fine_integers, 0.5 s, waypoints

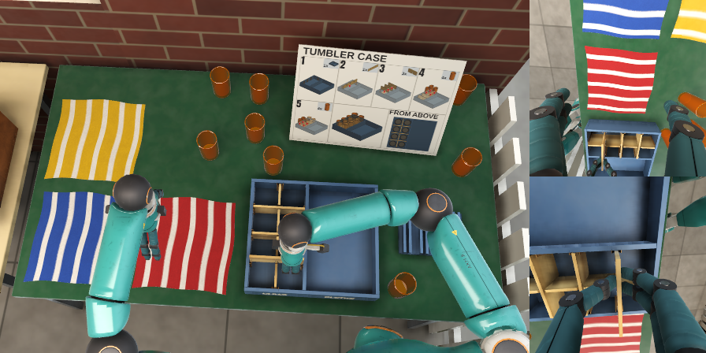R 400 110 109, -5 2 -100, -96 28 5, 0, tips 0 -8 145, 12 10 146, -12 9 146. L 527 402 228, 0 1 -100, 96 -28 0, 126, tips 0 75 145, 12 -74 147, -12 -74 147. Base. Camera 151 222 1461, 33 -7 -94, -23 -97 -1
39963,10951,10913,18720,-24883,-649,11,0,-780,14455,1151,957,14581,-1152,927,14620,52719,40239,22789,-25100,-18781,-48,12610,0,7512,14546,1152,-7406,14655,-1151,-7406,14654,0,0,0

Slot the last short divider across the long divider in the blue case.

39967,10934,9607,18724,-24886,-653,19,0,1149,13375,1152,-590,13848,-1152,-744,13827,52719,40235,22785,-25100,-18780,-46,12610,0,7512,14546,1151,-7406,14654,-1152,-7406,14655,1,17,0
